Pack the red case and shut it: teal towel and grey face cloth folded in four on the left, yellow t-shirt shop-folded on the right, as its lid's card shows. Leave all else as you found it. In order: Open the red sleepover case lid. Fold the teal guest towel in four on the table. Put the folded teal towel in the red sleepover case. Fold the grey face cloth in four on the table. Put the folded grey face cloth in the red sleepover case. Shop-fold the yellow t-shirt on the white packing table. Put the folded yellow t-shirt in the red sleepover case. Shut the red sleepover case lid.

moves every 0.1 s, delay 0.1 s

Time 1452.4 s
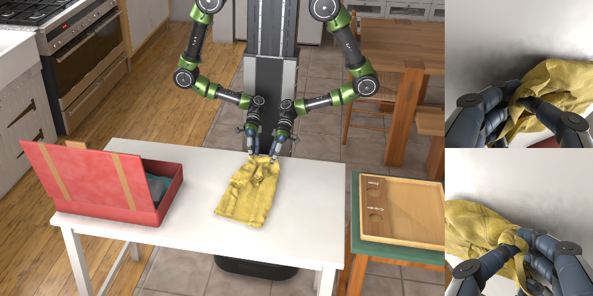C534 R529799676500585447539549578000t500496645i512505647m488503647e457728735 L550799669466585460499457410000t500507645i512495647m488499645e645719694

hold
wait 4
R499501500
Lt500471481
hold
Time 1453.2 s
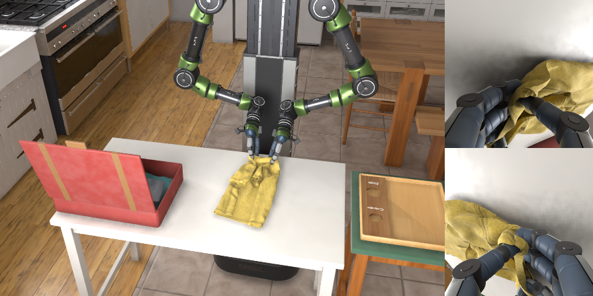C534 R529800677500585447539549578000t500496645i512505647m488503647e457728735 L550800669466585459500457410000t500507645i512495647m488499645e644720693

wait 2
Rt500526483i500478488m500480488 Lt500474484i500522488m500516490
R500499501t500510493i500493495m500494495 L500499501t500489493i500507494m500503496
Rt500490500i500510499m500512499 Lt500508500i500490499m500487501
Rt500482501i500515500m500517500 Lt500515501i500485500m500481502
Rt500480502i500516501m500519501 Lt500517502i500484501m500481502
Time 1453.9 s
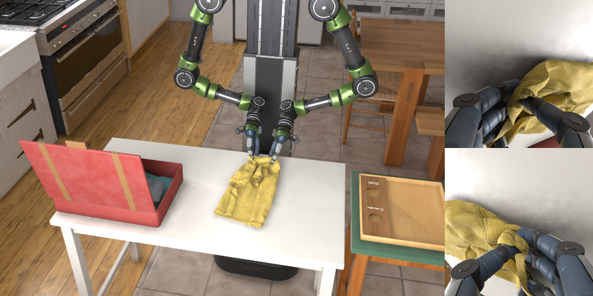C534 R529800677500585447539549578000t500492644i512510646m488508645e457728735 L550800669466585459500457410001t500510644i512490646m488492645e644720693

Rt500488501i500510501m500511501 Lt500511501i500490501m500489501
Rt500497500i500504500m500504500 Lt500503500i500496500m500496500
Lm500501500
Ri500499500m500499500 Li500501500m500501500
